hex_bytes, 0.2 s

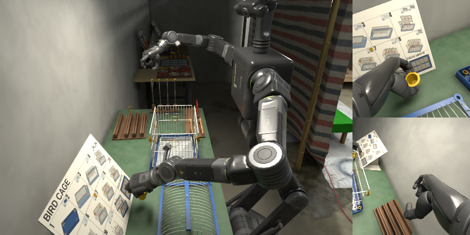R -158 376 1347, -26 94 -22, -72 -34 -61, 28, tips 16 17 106, 16 77 108, 6 43 74, -10 40 66, -22 39 59. L -148 674 752, -11 92 38, 99 11 2, 41, tips 15 -18 124, 23 -73 125, 6 -74 125, -10 -43 56, -22 -42 51. Base. Camera 752, -1 44 90, 100 2 0

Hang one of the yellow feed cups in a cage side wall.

8037FE7FD800800800B5B8008008008008008008008008008008008008008008008497EE751800800800B9F800800800800800800800800800800800800800800800800800800
